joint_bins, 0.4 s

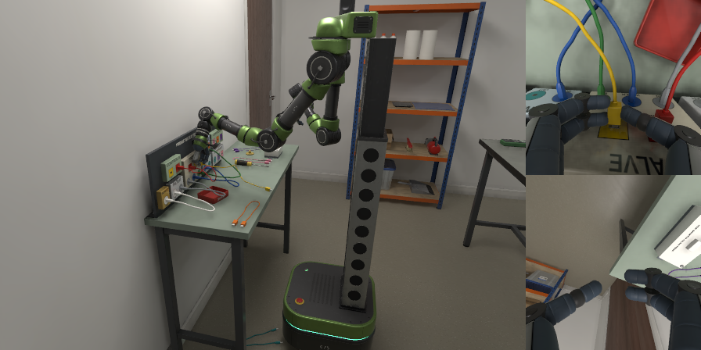R joints 43 -6 136 -53 -115 -100, 251 -518 1052, 9 -28 -95, 85 52 -7, 26, tips 0 -22 130, 12 21 131, -12 21 131. L joints -14 31 76 -39 -104 -88, 658 136 978, 11 -6 -99, 7 100 -6, 11, tips 0 16 129, 12 -12 130, -12 -12 130. Torso joints 703. Base. Camera -20 1548 1544, 23 -90 -37, -97 -25 0

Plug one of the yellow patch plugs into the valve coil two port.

127 129 127 127 128 128 53 128 128 128 128 128 128 128 128 128 129 133 119 128 130 129 0 128 126 126 128 130 127 128 129 127 128 128 128 128
